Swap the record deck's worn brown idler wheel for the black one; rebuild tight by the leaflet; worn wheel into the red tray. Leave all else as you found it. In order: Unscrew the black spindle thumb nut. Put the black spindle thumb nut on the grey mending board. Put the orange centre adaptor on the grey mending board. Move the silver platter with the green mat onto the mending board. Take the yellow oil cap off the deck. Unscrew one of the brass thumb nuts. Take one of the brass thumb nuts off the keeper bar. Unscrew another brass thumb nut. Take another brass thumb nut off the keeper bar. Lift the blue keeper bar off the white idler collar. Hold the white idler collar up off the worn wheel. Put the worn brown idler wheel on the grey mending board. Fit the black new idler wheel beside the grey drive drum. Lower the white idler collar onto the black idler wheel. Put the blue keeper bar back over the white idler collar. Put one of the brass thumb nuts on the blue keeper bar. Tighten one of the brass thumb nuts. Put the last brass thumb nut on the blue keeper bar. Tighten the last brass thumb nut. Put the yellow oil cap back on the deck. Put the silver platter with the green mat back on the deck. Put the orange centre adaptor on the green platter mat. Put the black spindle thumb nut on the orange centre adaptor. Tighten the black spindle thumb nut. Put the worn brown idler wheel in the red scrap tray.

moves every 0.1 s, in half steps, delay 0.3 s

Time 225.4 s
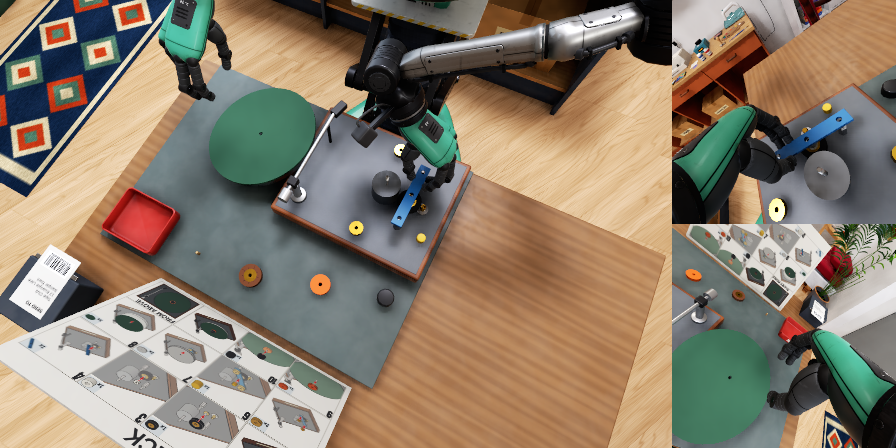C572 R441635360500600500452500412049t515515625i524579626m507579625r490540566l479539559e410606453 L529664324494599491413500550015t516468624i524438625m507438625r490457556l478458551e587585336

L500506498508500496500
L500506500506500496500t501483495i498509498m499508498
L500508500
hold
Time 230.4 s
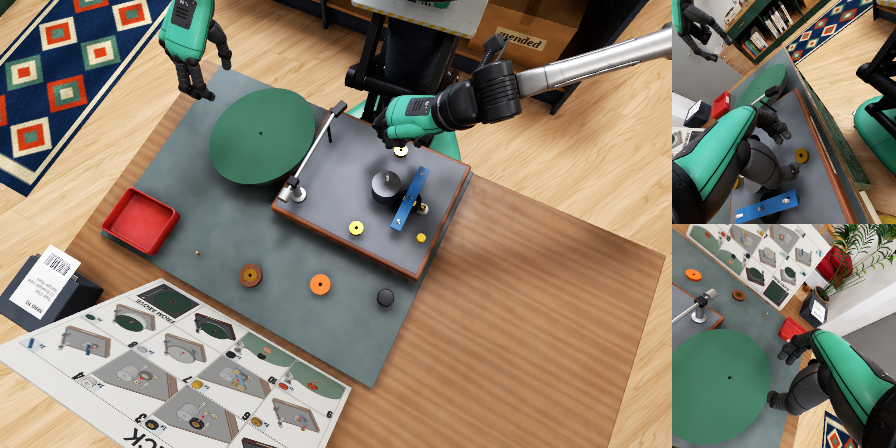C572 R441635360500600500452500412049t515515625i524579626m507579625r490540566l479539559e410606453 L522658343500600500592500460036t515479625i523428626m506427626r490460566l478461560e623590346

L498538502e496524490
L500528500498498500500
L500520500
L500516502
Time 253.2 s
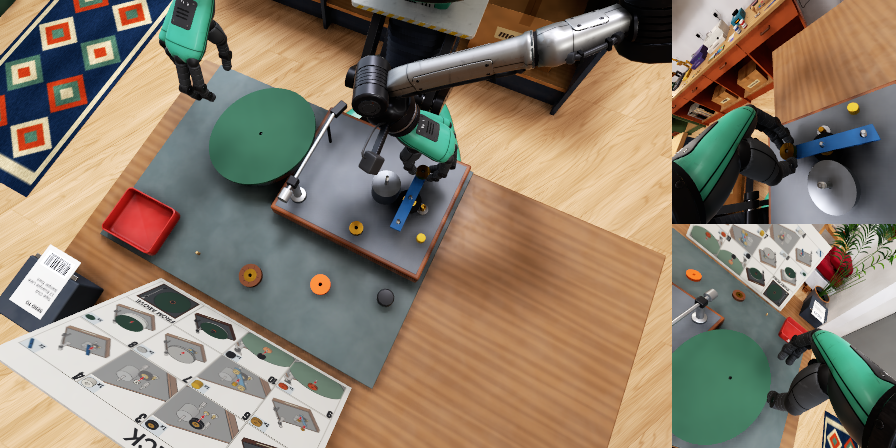C572 R441634360500600500452500412049t515515625i524579626m507579625r490540566l479539559e410606453 L530663328501600501409500541018t516471624i524439626m506438625r490458556l478458551e584582337

L496498504498612502500
L496498504498610502500
L496498504498610502500
L498498504498612502500e631558534
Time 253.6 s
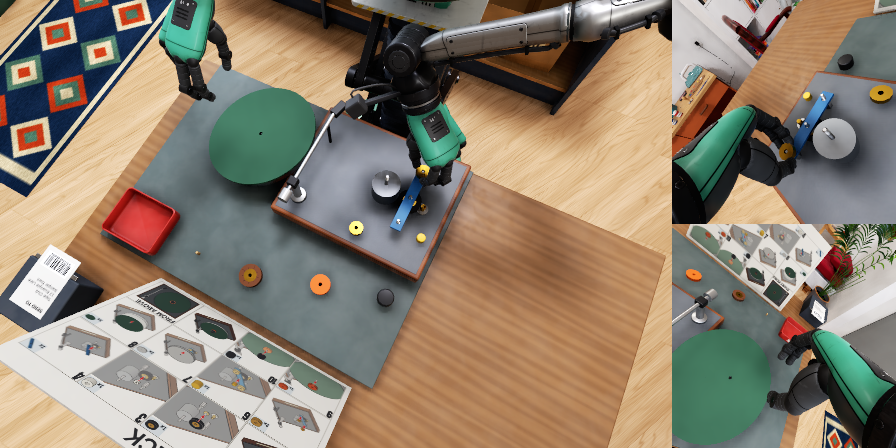C572 R441635360500600501452501412049t515515625i524579626m507579625r490540566l479539559e410606454 L530663328501600500456500590017t514471624i524439626m506437626r490458556l478458551e593580338

L500498504498604502500e623578538
L500498502498568502500
L500498502498528502500i499506498
hold
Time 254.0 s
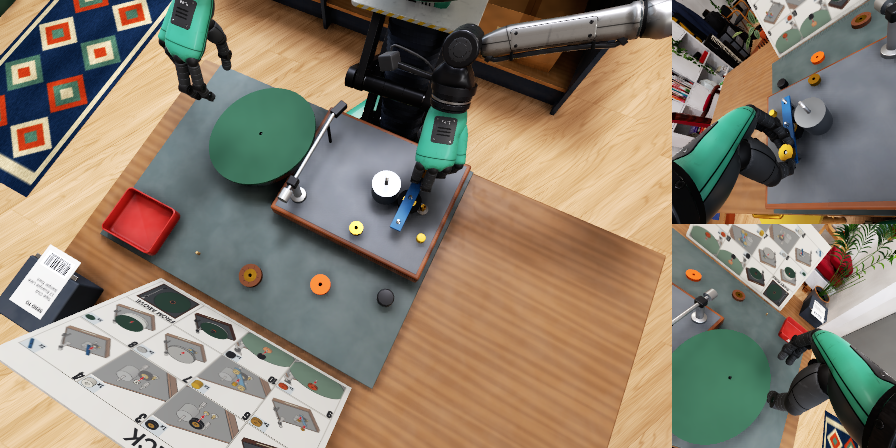C572 R441635360500600500452500412049t515515625i524579626m507579625r490540566l479539559e410606454 L530663328501600500531499595017t513471624i523440625m506438625r490458556l478458551e616586343

Lt500491498i499505498m500507497
Lt500495499i500503499m500505498
L500498502500498500500t500498500i500501500m500502500
L500498502500494500500t500501500i500499500m500499500
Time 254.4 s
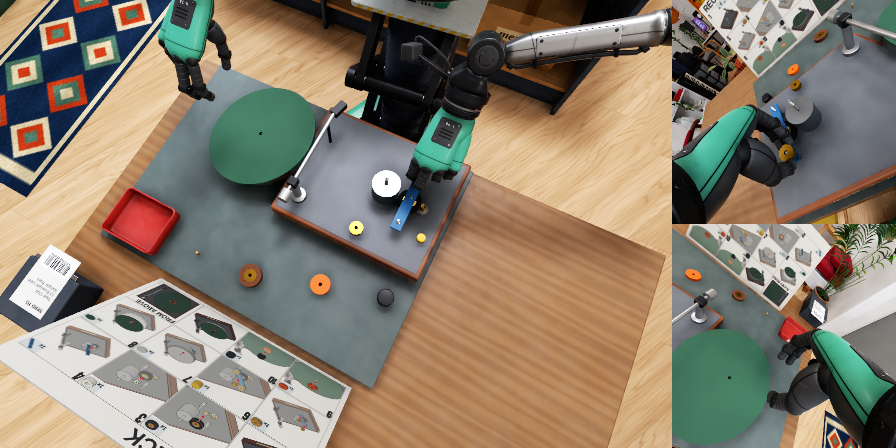C572 R441635360500600500452500412049t515515625i524579626m507579625r490540566l479539559e410606454 L530663328500600500550500587018t514472624i523441625m506438625r490458556l478458551e626593347

L500496502500486500500m500499500
L500496502500474500500t500502500i500498500m500498500
L498494502500452500500t500502500i500498500m500498500
L498496502502432500500t500506500i500493500m500494499r500501501l500501501
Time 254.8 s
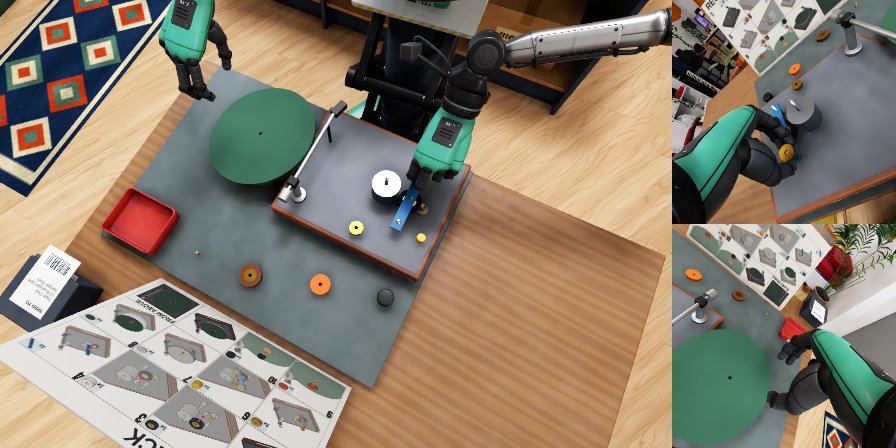C572 R441635360500600500452500412049t515515625i524579626m507579625r490540566l479539559e410606453 L530663328500600500545500589021t514473624i524439625m506436626r490458556l478458551e625592346

L498498502502412500500t501504500i500492500m500493499r501503503l500500503
L500498500502398500500t501501500m500495499r500502506l501502505
L500498500502392500500m500498500l500501503
L500500500502390500500r500500503l501502503e403498477
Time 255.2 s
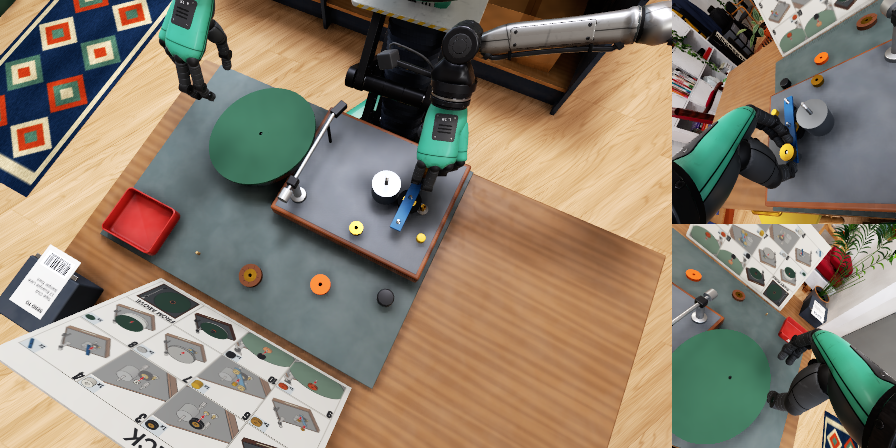C572 R441634360500600500452500412049t515515625i524579626m507579625r490540566l479539559e410606453 L530662328500600500511500599029t513477624i524434625m506432625r490458557l478459552e617589342

L500502502502392498500m500501500r500500502l501501503e408480491
L498500502502392498500r500500502e416466503
L498498500502390498500t501500500r500500502e434478504
L500496498502390500500r500500502l500500502
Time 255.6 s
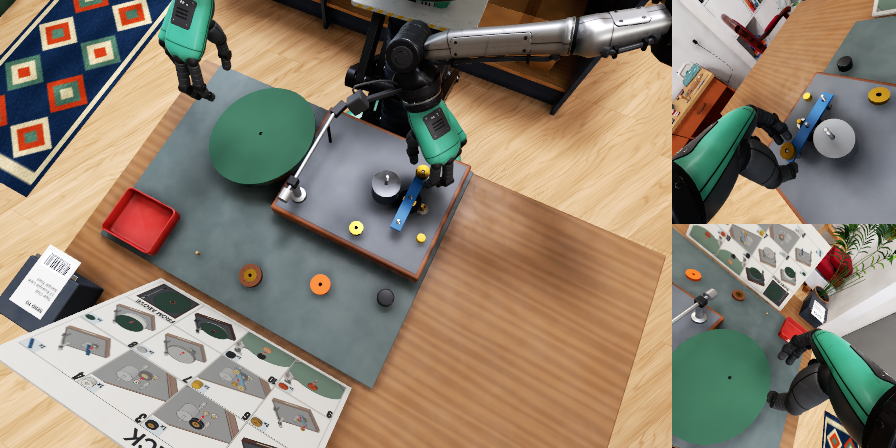C572 R441634360500600500452500412049t515515625i524579626m507579625r490540566l479539559e410606454 L530662328500600500432499573033t514477624i524430626m506429625r490460563l479461557e592586336

L502502498502390500500l500500501
L502502498502392500500r500500501
L502500500502392500500e500518494
L502500500502392502500
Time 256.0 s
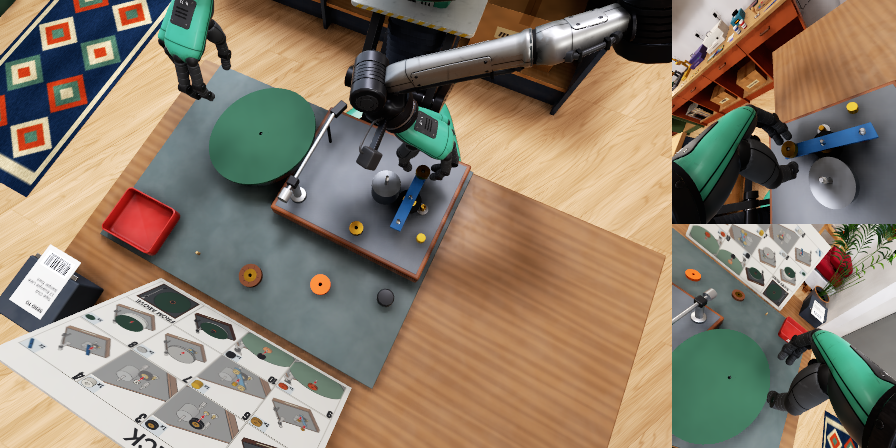C572 R441635360500600500452500412049t515515625i524579626m507579625r490540566l479539559e410606453 L530662328500600500401500514033t515477624i524429626m506429625r490460565l479461559e583584336

L500500500502392502500
L502500498502392502500
L502500498502390502500
L502500498500390502500
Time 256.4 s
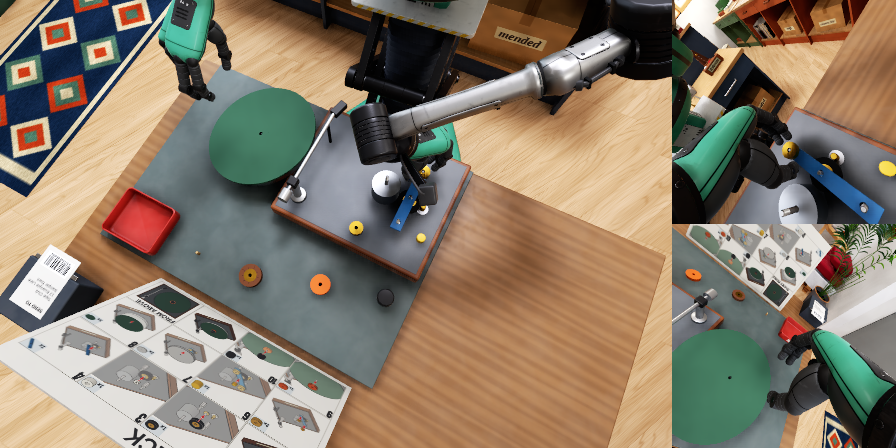C572 R441635360500600500452500412049t515515625i524579626m507579625r490540566l479539559e410606453 L530662328500600500426500433033t515477624i524429626m506429625r490460566l479461559e585590334

L502500498500392502500
L502498500502392502500
L502498500502392502500
L502500500500390502500e595498535
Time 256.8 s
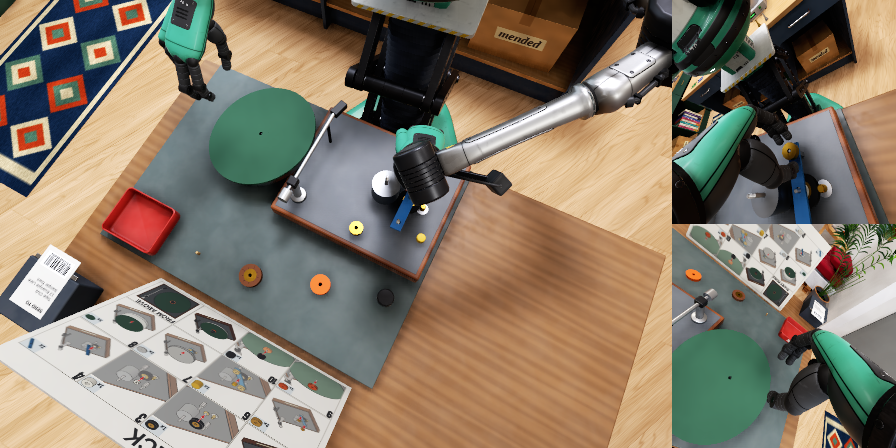C572 R441635360500600500452500412049t515515625i524579626m507579625r490540566l479539559e410606454 L530662328500600500494500400033t515477624i524429626m506429625r490460566l479461559e598592335

L502502500500390502500
L502502500500392504500e593516545
L502504500498392504500e590534547
L500502500498398504500
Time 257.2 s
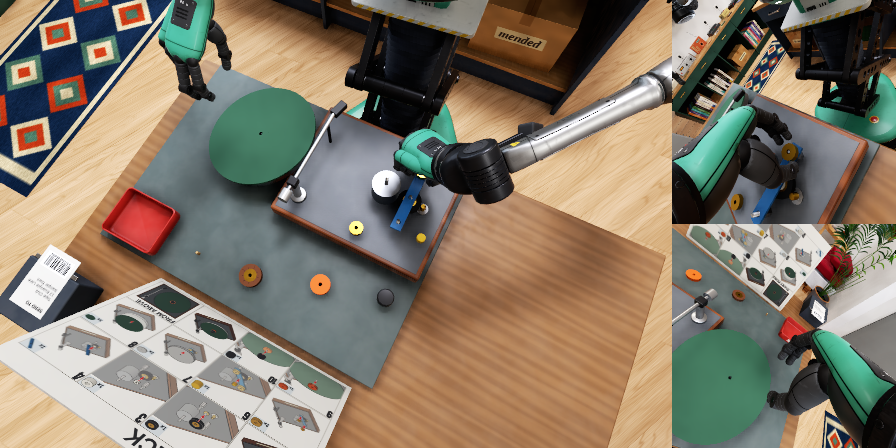C572 R441634360500600500452500412049t515515625i524579626m507579625r490540566l479539559e410606454 L530663328501600500566500425033t515477624i524429626m506429625r490460566l479461559e616592341

L498498502500434504500
hold
hold
hold
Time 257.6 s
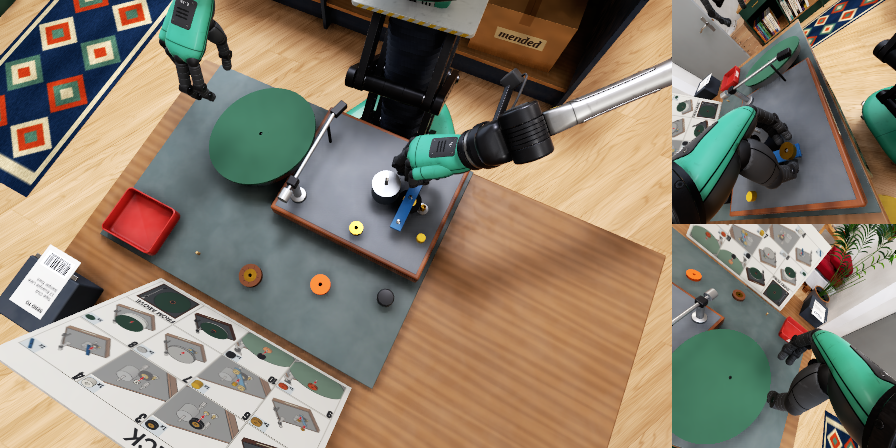C572 R441634360500600500452500412049t515515625i524579626m507579625r490540566l479539559e410606454 L530663328500600501598500482033t515477624i524429626m506429625r490460566l479461559e630596349

L500500500t500498500i500504500m500502500
L500500500498500500500t500496500i500506500m500505500
Li500506500
Lt500496500i500506500m500505500
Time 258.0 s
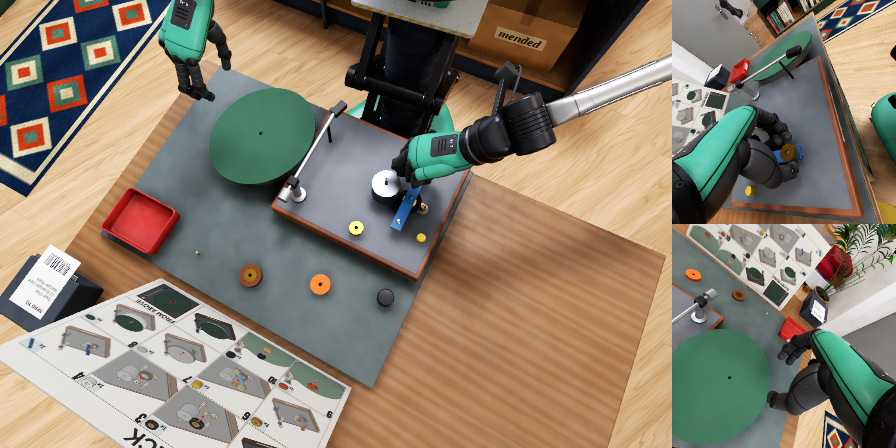C572 R441635360500600500452500412049t515515625i524579626m507579625r490540566l479539559e410606454 L530663328500600500599501483032t515477624i524430626m506430625r490460566l479461559e630596349

Lt500499500i500506500m500505500
Lt500502500i500506500m500505500
Li500501499m500505500
Lm500505500
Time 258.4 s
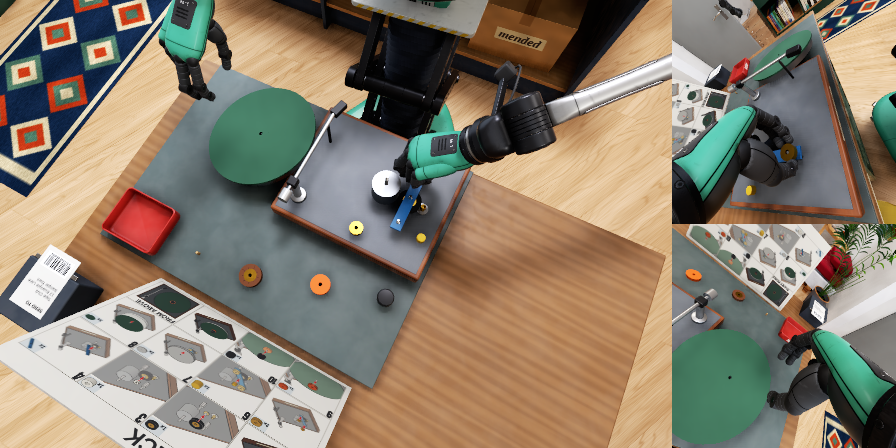C572 R441635360500600500452500412049t515515625i524579626m507579625r490540566l479539559e410606454 L530663328500600500599500483023t515474624i524437626m506435625r490460566l479461559e630596349

Lm500505500
Lt500494499i499505499m500502499
Lt501486497i498509498m499505497r500499498l500499498
Lt502478494i498512497m499509495r500500497l501500497
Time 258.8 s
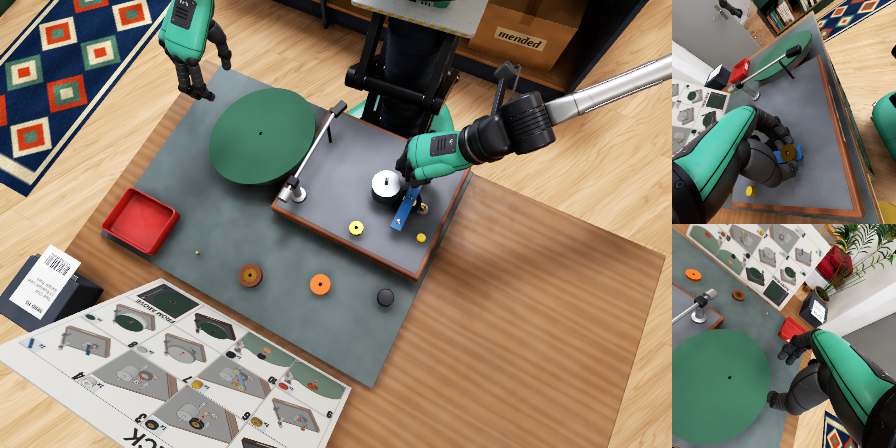C572 R441635360500600500452500412049t515515625i524579626m507579625r490540566l479539559e410606454 L529663328499600500599500483021t515476624i524438625m506441626r490460566l479461559e630596349

L502500500500508500500t502481495r500500497l501500497e502510498
L502500500498546498500t502481495i498512496m500509496r500500497l501499498e479518479
L502502500498588496500r500500497l501500498
L502502500498610498500t502481494i497514495m500510495r500500497l500500498
L502502500500616500500t502478493i497515495m500511495r500500497l500500498
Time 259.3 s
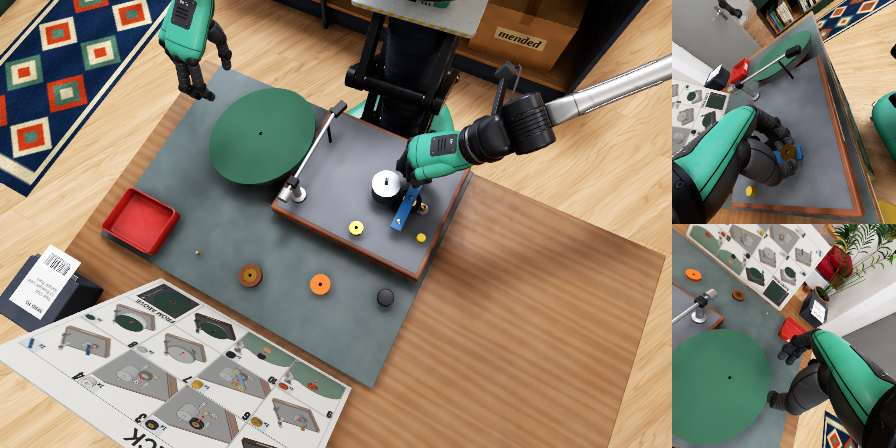C572 R441635360500600500452500412049t515515625i524579626m507579625r490540566l479539559e410606454 L530663328499600499598500478017t515472624i524440626m506441625r490460562l479461556e629598348

L502502498500618500500t502475491i497516494m499512494r500499497l500500498
L502502498500618498500t502474490i497517493m499513494l500499498
L500502498498618498500t502474491i496517493r500499498l500499498e401490469
L498502500498618498500t502475491
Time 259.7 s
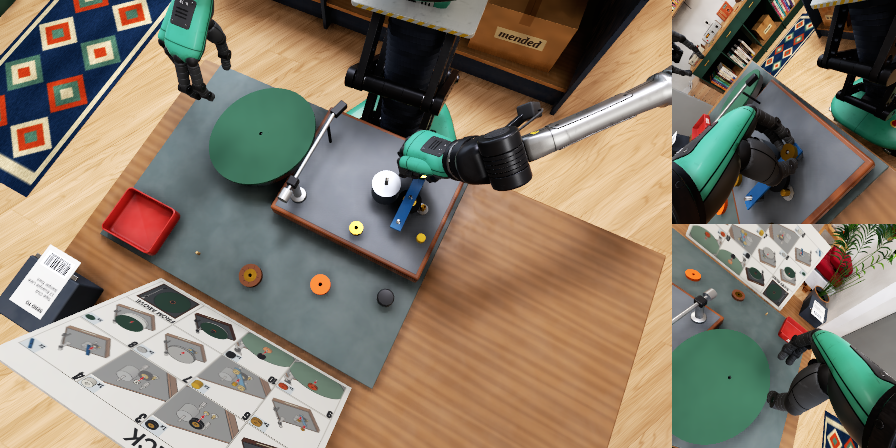C572 R441635360500600500452500412049t515515625i524579626m507579625r490540566l479539559e410606453 L530663328499600499555500416016t515472624i524440626m506441625r490460559l479460554e613599338

L498500500498618498500e412480487
L498502498498616498500t501475491r499499499l500499499
L498502498498616498500m500511495e434480498
L496500498496618500500e442458506
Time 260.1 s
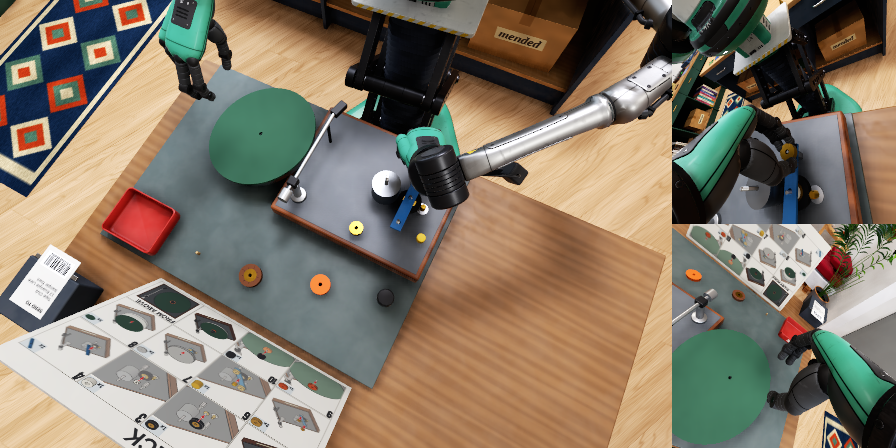C572 R441634360500600500452500412049t515515625i524579626m507579625r490540566l479539559e410606453 L530663328499600500475500403015t517471624i524440626m505442625r490459557l478459552e594597333

L496500498496618500500t498475491i497518493r500498500e452444514
L494500500498618500500e469444517
L494500500498618498500
L494500500498618500500e508468512
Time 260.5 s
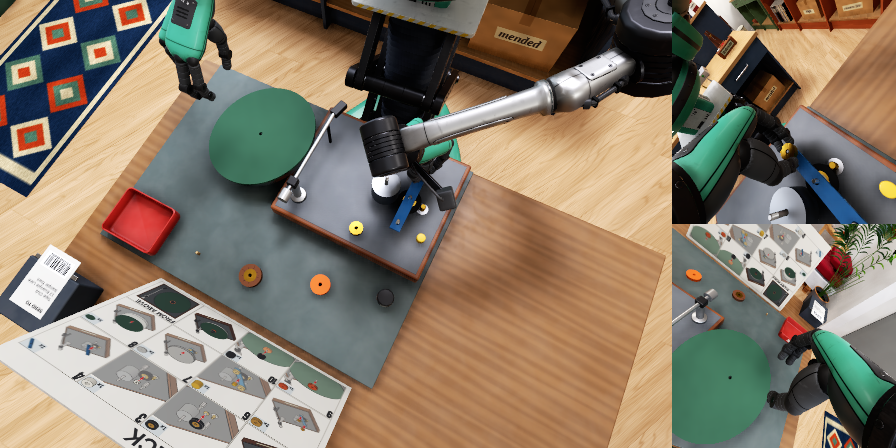C572 R441635360500600500452500412049t515515625i524579626m507579625r490540566l479539559e410607453 L530663328499600501412499453015t518471624i524439626m505442625r490458556l478458551e584590334

L494500500498618500500
L494500500496618500500e538472513
L494500502496618500500
L494500502498618502500e580496511
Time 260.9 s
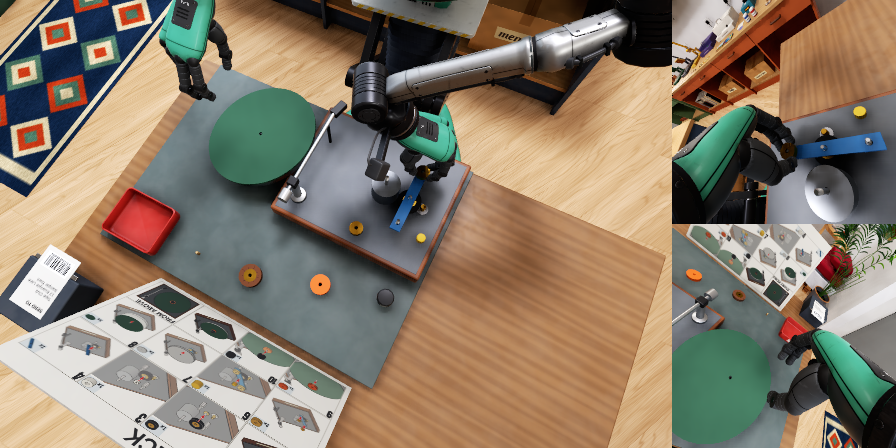C572 R441635360500600501452500412049t515515625i524579626m507579625r490540566l479539559e410606453 L531663328500600502406500533015t516470624i526440626m505440625r490457556l478458551e585583336

L494498502500618502500
L494498502498618502500
L496500504498620500500e627544530
L496498502498612500500e629564536
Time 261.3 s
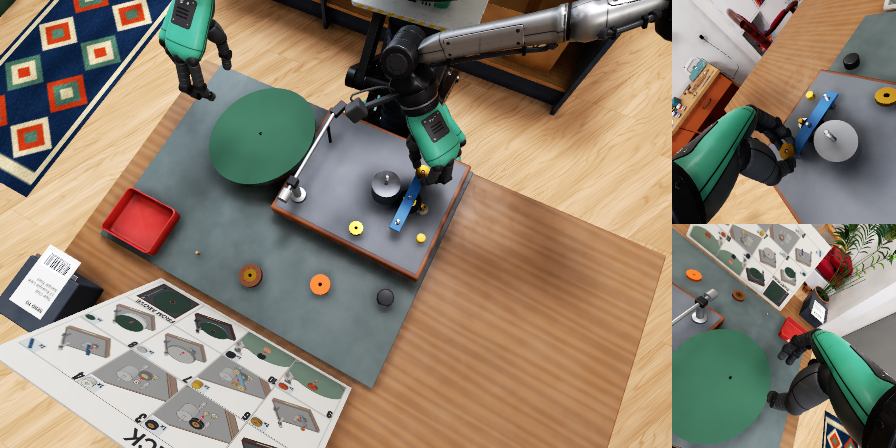C572 R441634360500600500452500412049t515515625i524579626m507579625r490540566l479539559e410606454 L530663328501600501461499592015t514470624i526441626m505440626r490457556l478458551e600581339

L498498502498572502500
L496498502498530504500
hold
hold
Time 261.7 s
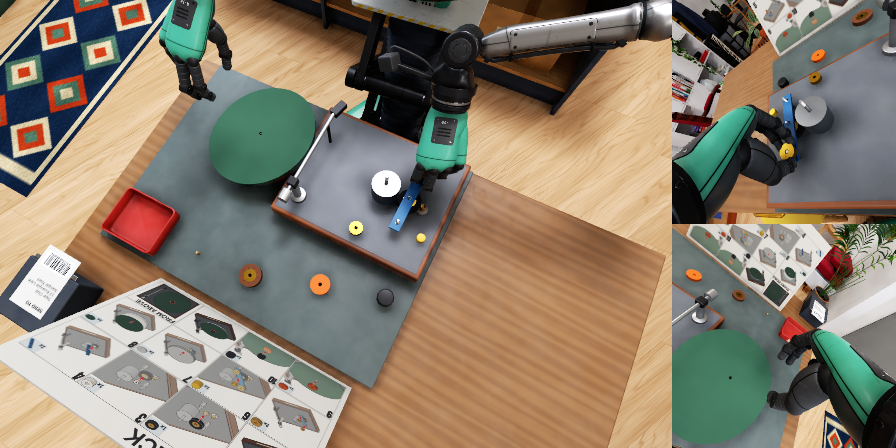C572 R441635360500600500452500412049t515515625i524579626m507579625r490540566l479539559e410607453 L530663328502600500537499593015t517471624i525441625m505442625r490457556l478458551e622590345

L496498504500516500500e518516505
L496500504500532500500
L496498504500540500500
L498498504500538502500t496475490i495518492m501510495
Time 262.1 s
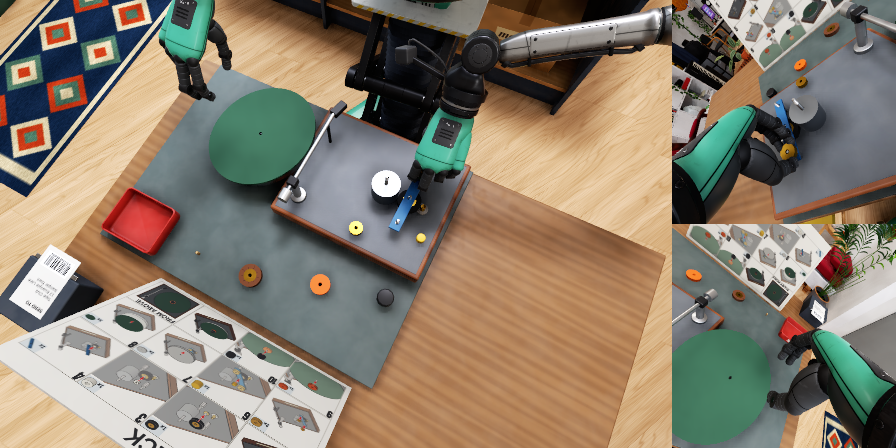C572 R441634360500600500452500412049t515515625i524579626m507579625r490540566l479539559e410607453 L530663328501600500543500590015t518471624i525441626m505442625r490457556l478458551e624592346

L496498504500526502500
hold
Lt493475490m500508496
hold
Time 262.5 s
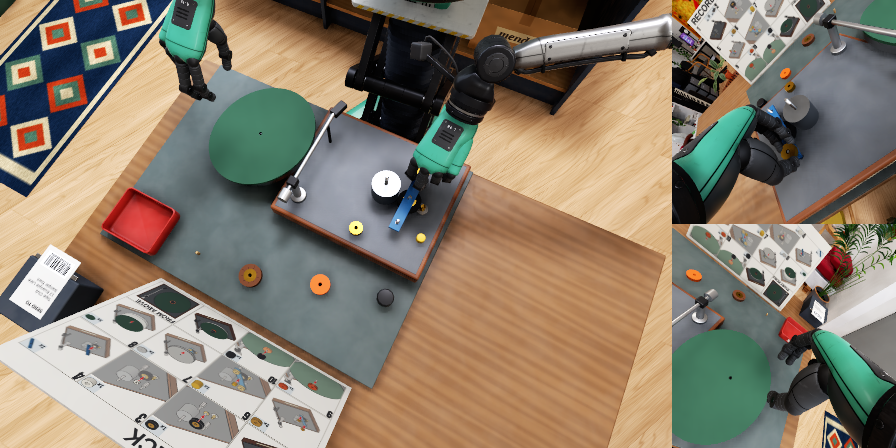C572 R441635360500600500452500412049t515515625i524579626m507579625r490540566l479539559e410607453 L530663327501600500562499579014t520471624i525440626m505443625r490457556l478458551e629595349

Lt494481494i497514495m500506498
Lt498493498i499505498m500502499
Lt501501500i500499500m501500500
Lt501501500i500499500m501499500
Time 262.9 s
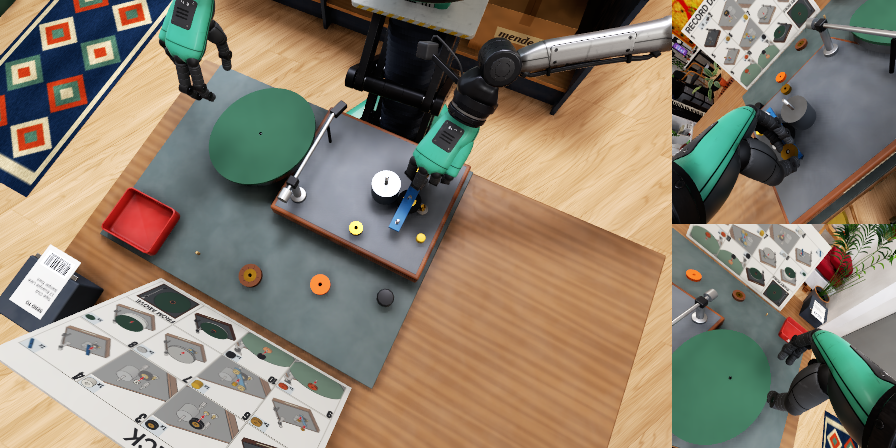C572 R441635360500600500452500412049t515515625i524579626m507579625r490540566l479539559e410607453 L530663328501600500565500576015t519471624i524440626m505442625r490457556l478458551e630596349

Lt500502500i500499500m501498500
Lt500502500i500498500m500497500
Lt499505500i500493500m500493500r500501501l500501501
Lt497508500i500489499m500487499r500500503
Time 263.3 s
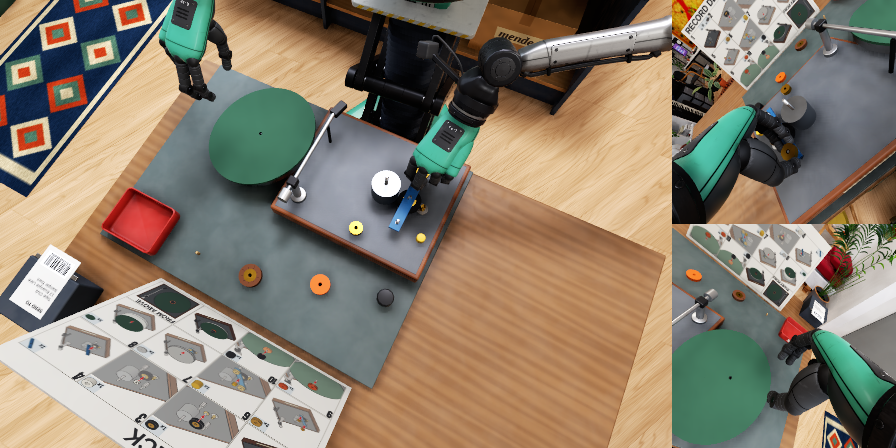C572 R441635360500600500452500412049t515515625i524579626m507579625r490540566l479539559e410607453 L530663327501600499565500576019t520473624i524438626m506441625r490457556l478458551e630596349

Lt496505500i500492499m501488499r500501504l501502505
Lt496501500m501494500r500501503l501501504
Lr500502506
L500488500l500500502
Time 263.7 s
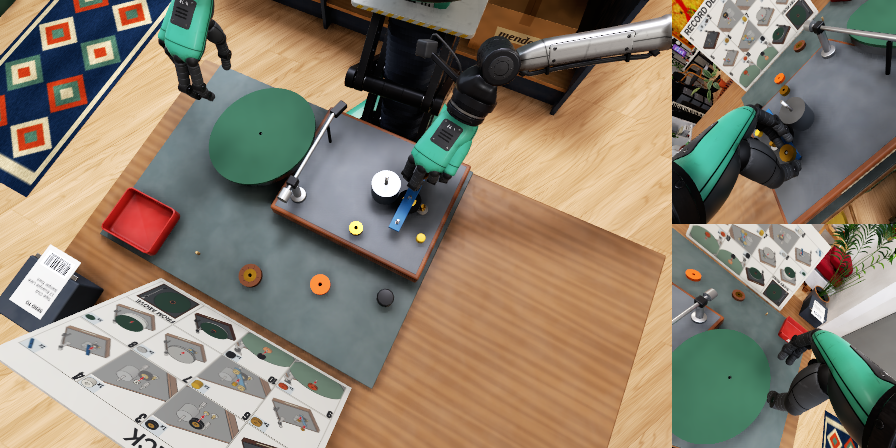C572 R441635360500600500452500412049t515515625i524579626m507579625r490540566l479539559e410607453 L529663328501600500566500575031t519478624i524431626m506433625r490457557l478459552e630596349

L500476500m500501500r500502503
L500466502r500500502l500500502
L500460500500494500500r500500502
L496458494500466500500l500500502
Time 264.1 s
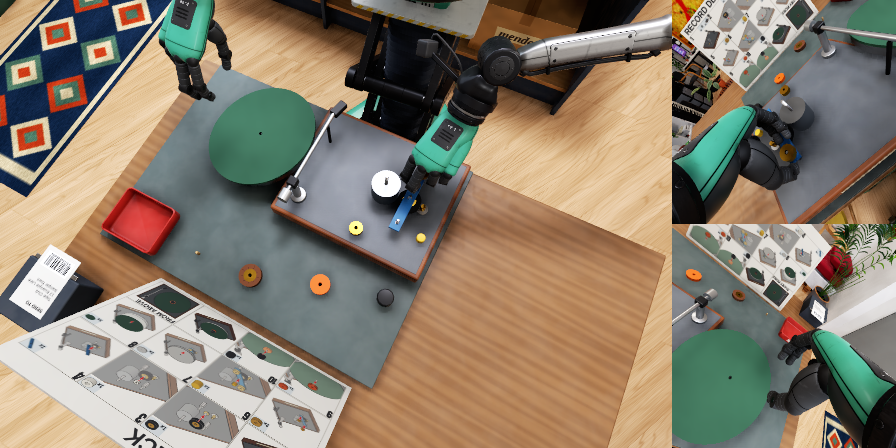C572 R441635360500600500452500412049t515515625i524579626m507579625r490540566l479539559e410607453 L530663328501600500566500575037t515479624i524428625m507427625r490459564l478460556e630596349

L490458488502434500500
L485470484502410500500
L483482483502398500500l501500501
L483492481502394500500e377452462
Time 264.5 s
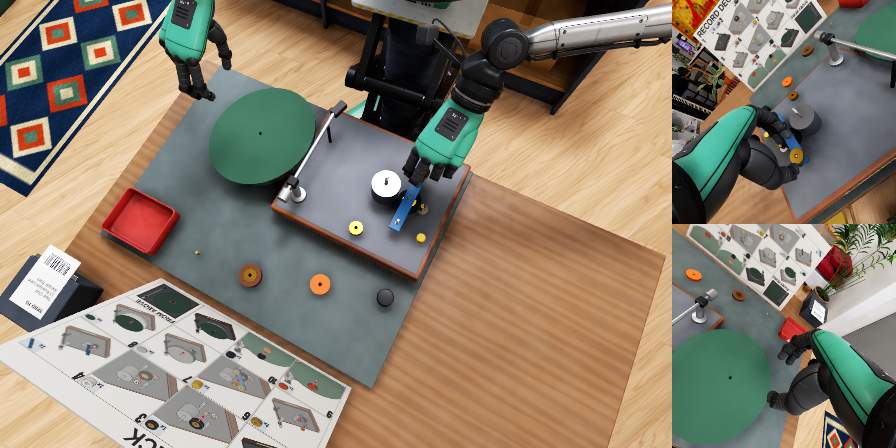C572 R441634360500600500452500412049t515515625i524579626m507579625r490540566l479539559e410607453 L529654327501600500553500585037t515479624i524427625m507428625r490460566l478460558e626590348

L483496481502392500500e377462470
L485498480500392498500
L485502482502392498500e393490483
L485500482502394498500e400482497
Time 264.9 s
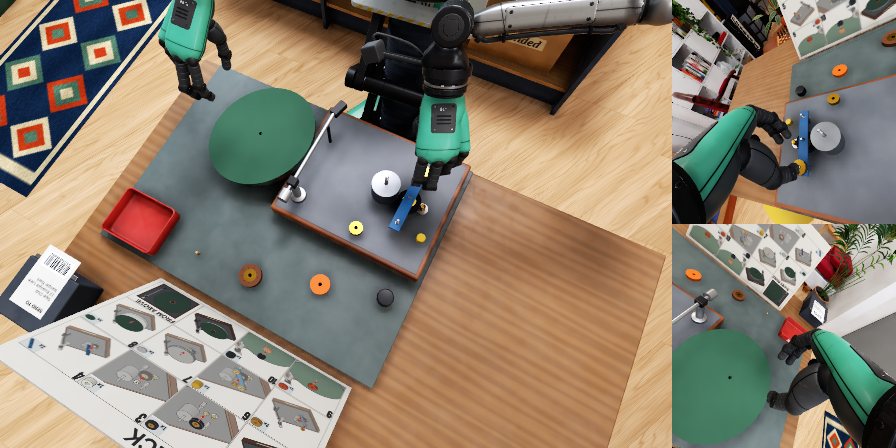C572 R441634360500600500452500412049t515515625i524579626m507579625r490540566l479539559e410606453 L526650323500600501485499599037t515479624i524427625m507428625r490460566l479461559e603581340

L485500482502394498500e404474509
L485498480500394500500e418488509
L485496480500394500500
L487500480502396500500
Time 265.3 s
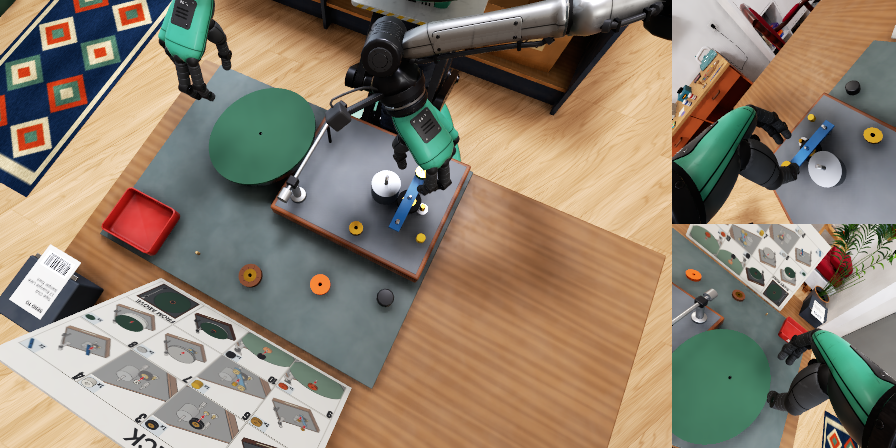C572 R441635360500600500452500412049t515515625i524579626m507579625r490540566l479539559e410606453 L523650320500600502420499561037t515479624i524427625m507428625r490460566l479460560e582577339

L487500480502396500500
L489500480502396500500
L487498480500396502500
L487500480500396502500e490526492
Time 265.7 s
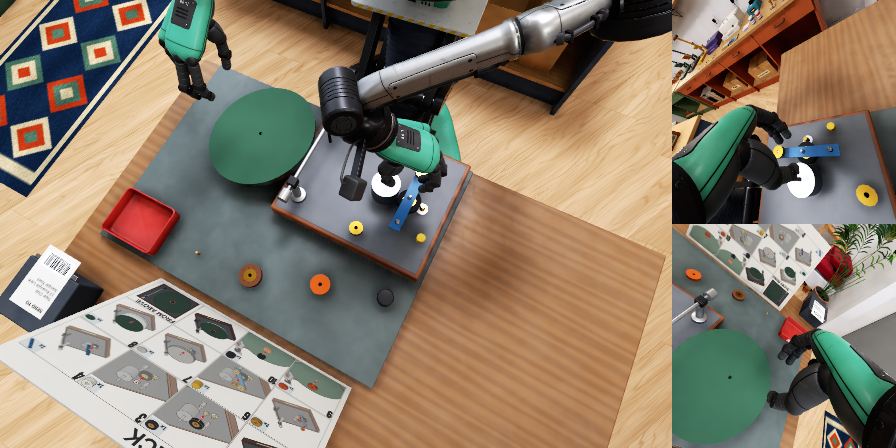C572 R441635360500600500452500412049t515515625i524579626m507579625r490540566l479539559e410606453 L520650316500600501401500489037t515479624i524427625m507428625r490460566l479460560e571582338

L487500480500394500500
L487500480500394500500
L485502480502394502500
L481502481500394502500
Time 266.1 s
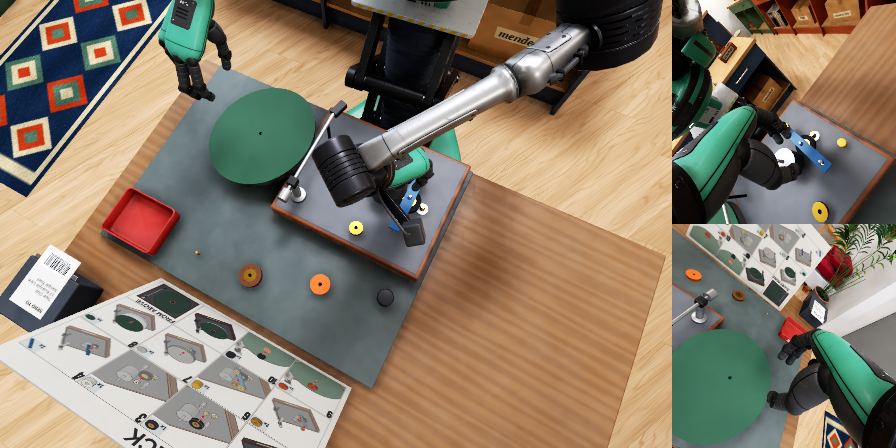C572 R441634360500600500452500412049t515515625i524579626m507579625r490540566l479539559e410606454 L517650312499600500435500424037t515479624i524427625m507428625r490460566l479460560e568588336

L477502483500396502500
L472504485500396502500
L464508487500394504500
L454516491500394504500
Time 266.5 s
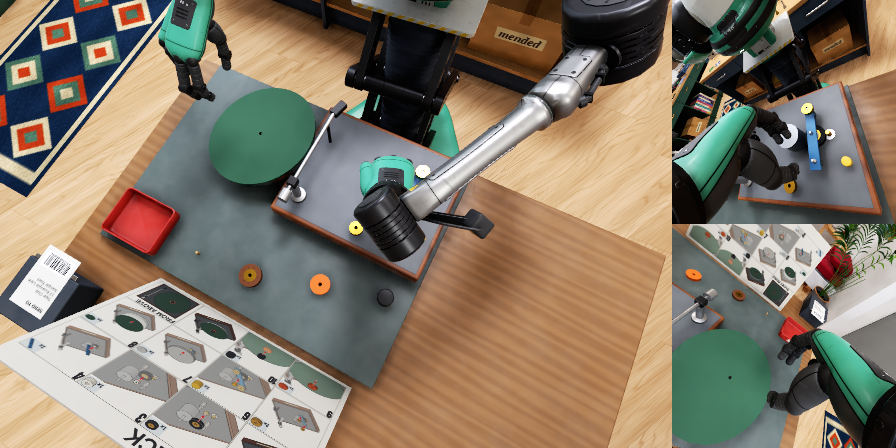C572 R441635360500600500452500412049t515515625i524579626m507579625r490540566l479539559e410606454 L514650308500600500496500400037t515479624i524427625m507428625r490460566l479460560e573591335

L448518494500398502500
L452520496500408502500
L462522497498420502500
L478526499498438504500e530484509
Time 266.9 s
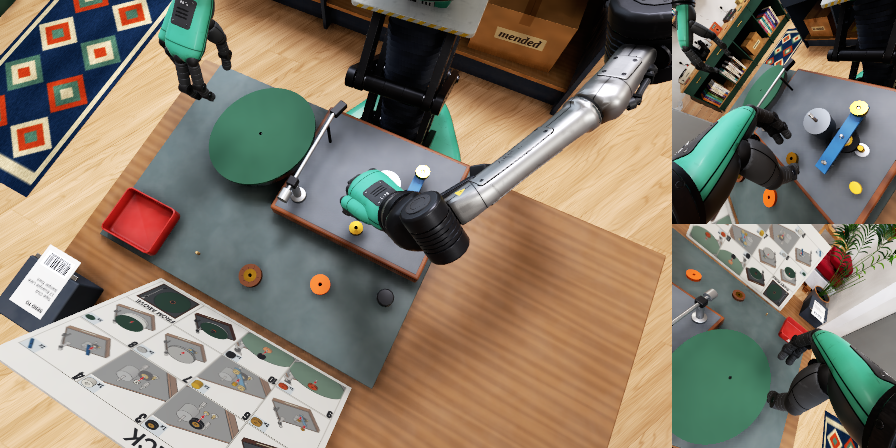C572 R441635360500600500452500412049t515515625i524579626m507579625r490540566l479539559e410606454 L505653306501600500572500430037t515479624i524427625m507428625r490460566l479460560e586588334

L492524500498454504500e524492505
L500516502498476502500e514498502
L500504502e508498502
L498500502498500500500
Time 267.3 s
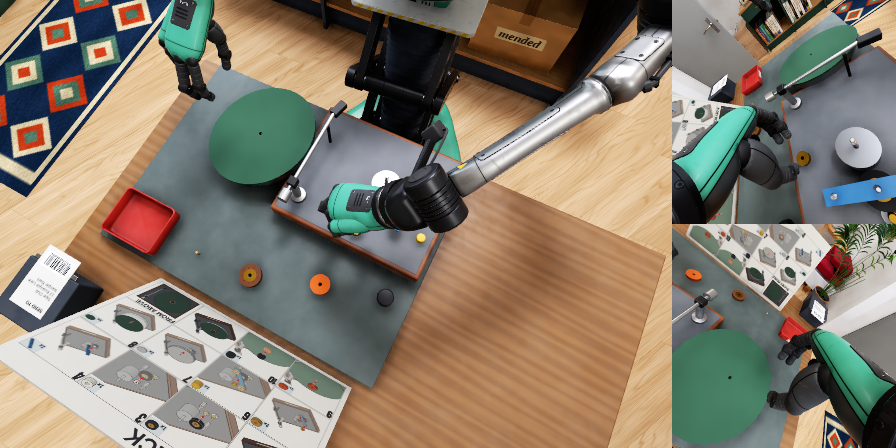C572 R441635360500600500452500412049t515515625i524579626m507579625r490540566l479539559e410606454 L498658305500600500597500476037t515479624i524427625m507428625r490460566l479460560e591585336

hold
L500500500
L502502500
L502516498
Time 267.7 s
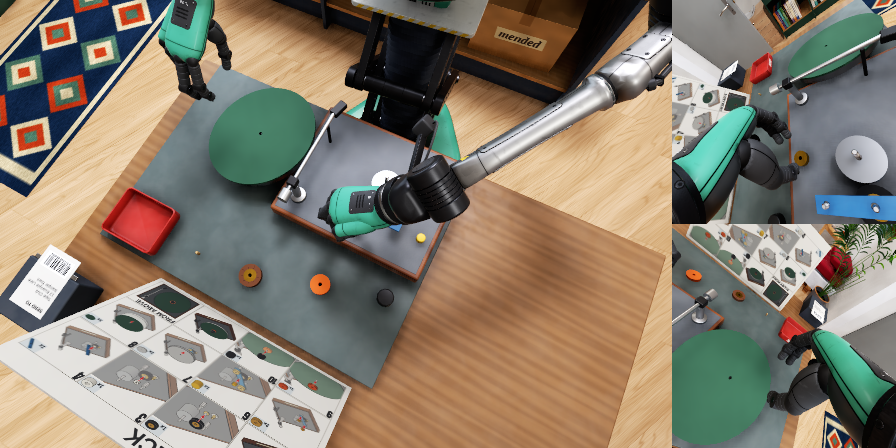C572 R441634360500600500452500412049t515515625i524579626m507579625r490540566l479539559e410606454 L498660305500600500599500483037t515479624i524427625m507428625r490460566l479460560e592585336

L502532498
L502538498
L502534498
L502526500
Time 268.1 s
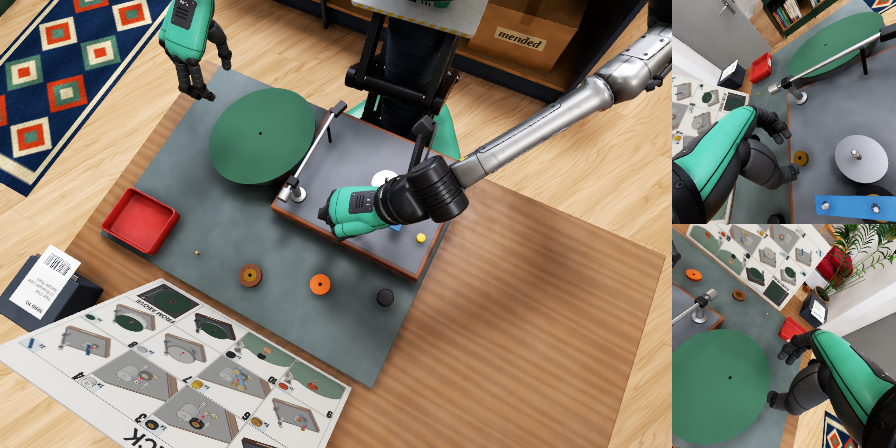C572 R441635360500600500452500412049t515515625i524579626m507579625r490540566l479539559e410606454 L498662305500600499599500483037t515479624i524427625m507428625r490460566l479460560e592586335

L500518502
L500514502
L500514500
hold
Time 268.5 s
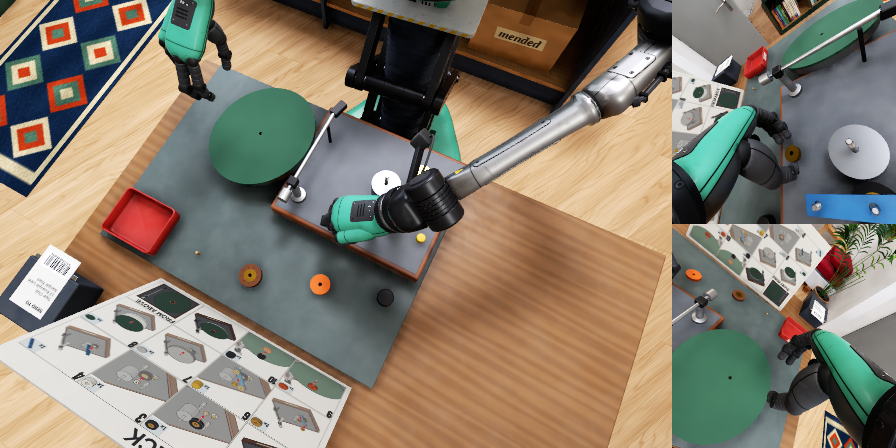C572 R441635360500600500452500412049t515515625i524579626m507579625r490540566l479539559e410606454 L499668305500600500599500483037t515479624i524427625m507428625r490460566l479460560e591589335

hold
hold
hold
Lt500496500i499503500m500504500
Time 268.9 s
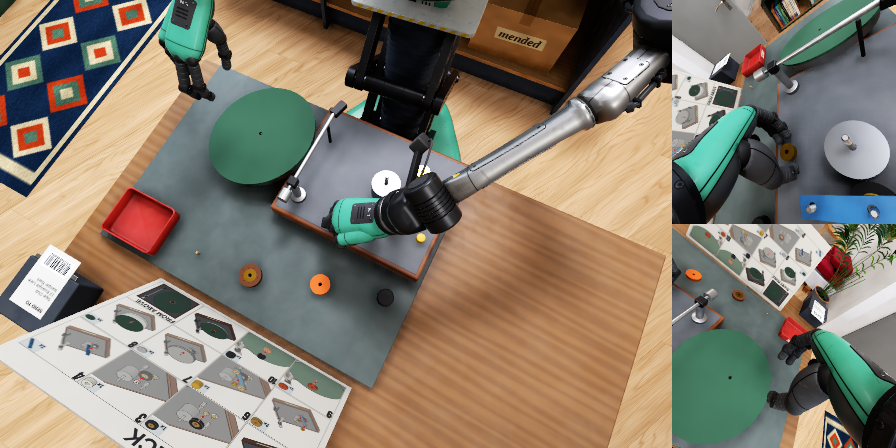C572 R441635360500600500452500412049t515515625i524579626m507579625r490540566l479539559e410606454 L499670305500600500599500483037t515479624i524427625m507428625r490460566l479460560e591590334

Li499504500m500505500
Lt500496500m500505500
Lt500497500i500504500m500505500
Lt500497500m500505500
Lt500497500i500503500m500505500
Lt500497500i500504500m500505500
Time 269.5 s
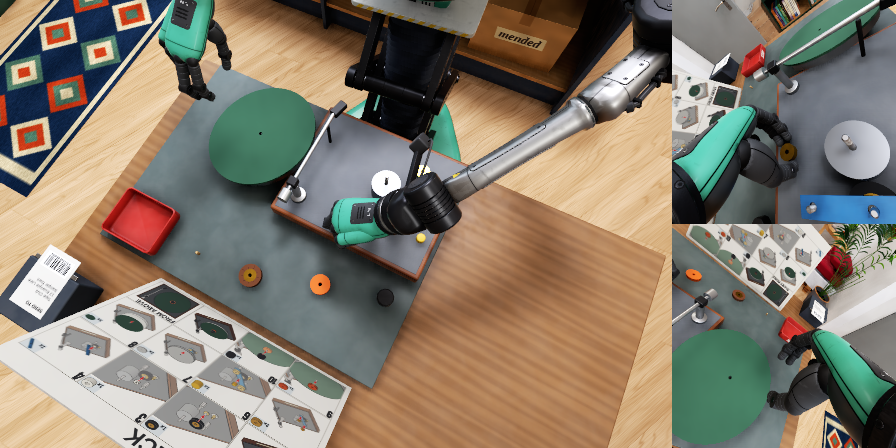C572 R441635360500600500452500412049t515515625i524579626m507579625r490540566l479539559e410606454 L499670305500600499599500483028t515475624i523431625m507433625r490460566l479460560e591590334

Lt499501500m500501500
Li500504500
Li500504500
Li500504500
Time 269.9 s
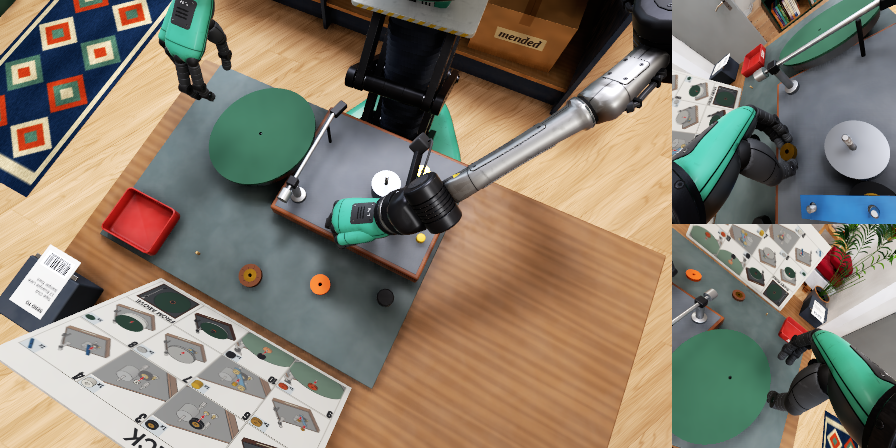C572 R441635360500600500452500412049t515515625i524579626m507579625r490540566l479539559e410606454 L499670305500600499599500483021t516473624i523436625m507437626r490460566l479460560e591590334

Lt500499500i500500501
Lt501494499i500500499m500503499r500500499l500500499
Lt501492499i500501499m499504499r500500497l500500497
L500498500i500502499
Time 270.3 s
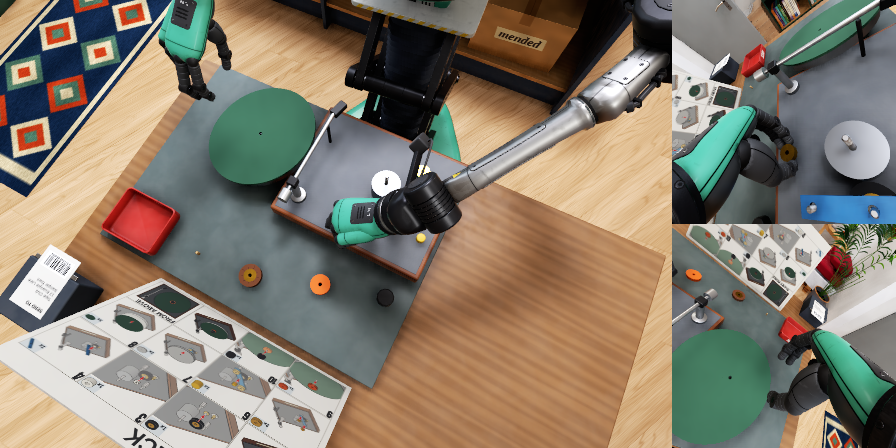C572 R441635360500600500452500412049t515515625i524579626m507579625r490540566l479539559e410606454 L499670305500600499599500483022t515475624i524439625m507437625r490460566l479460560e591590334

L500490500t500493498i499504499m500505498r500500497l501500497
L500484500t500492498i499505499r500500497
L500480502t500491498m500506498r500500497l501499498
L500478502t500490498r500500497l500500498
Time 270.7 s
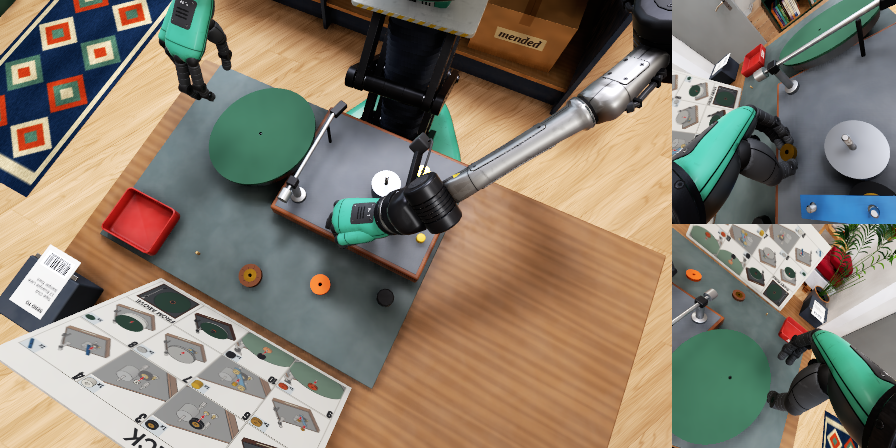C572 R441635360500600500452500412049t515515625i524579626m507579625r490540566l479539559e410606454 L499670305500600500599500483019t515472624i524439625m506438626r490460564l479460557e591590334

L500468500r500500497l500500498
L506460500l500500498
L516456501i499505498r500499497l500499498
L528462503t501489497m500506497e536492509
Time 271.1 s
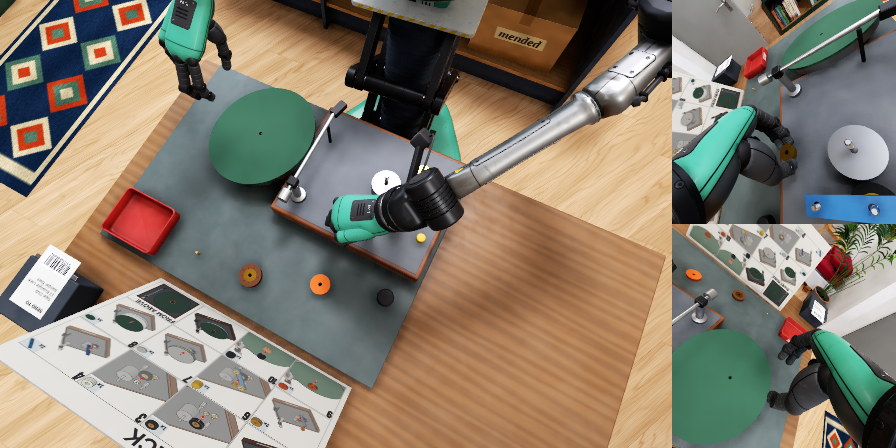C572 R441635360500600500452500412049t515515625i524579626m507579625r490540566l479539559e410606454 L499666305500600499599500483018t515472624i524440625m506439625r490460560l479460554e591588335

L542476503l500499499e550504508
L552490502r499499499l500499499
L556496502
L552500504t500488497r500499499e548512510
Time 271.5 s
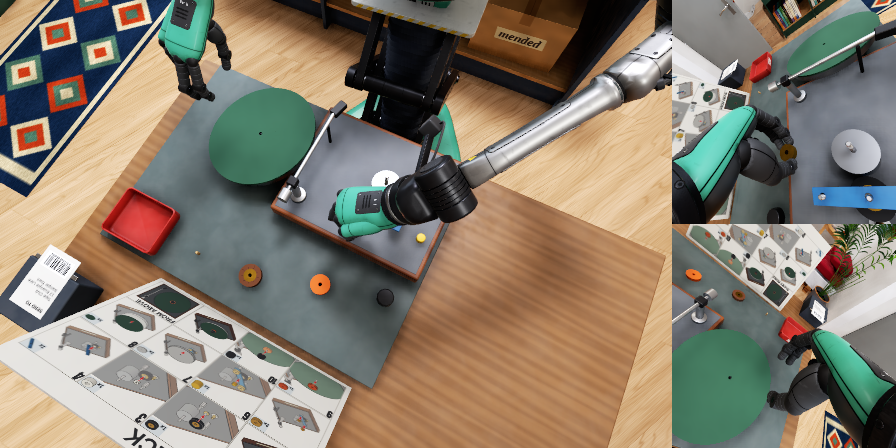C572 R441635360500600500452500412049t515515625i524579626m507579625r490540566l479539559e410606454 L503658305500600499599500483018t515472624i523440625m506439625r490459557l479459552e598586337

L546500505r500498499e546516511
L536500503e532514507
L518498499t501487497m499507498
Lm499507497
